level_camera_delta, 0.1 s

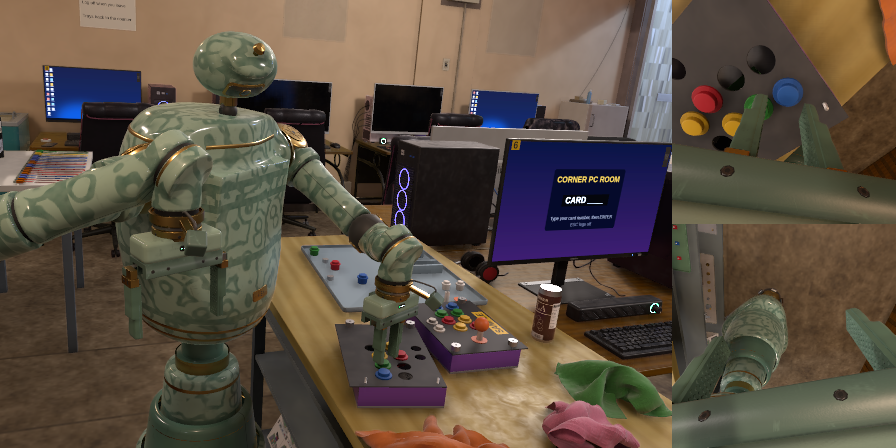R -191 352 730, 1 100 1, -73 1 -68, 110. L 134 528 995, 0 100 0, -71 0 -70, 32. Base. Camera 1463, 2 27 96, 100 -7 0

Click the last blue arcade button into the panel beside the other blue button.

R500500500 L509472537500488500500 B500500500
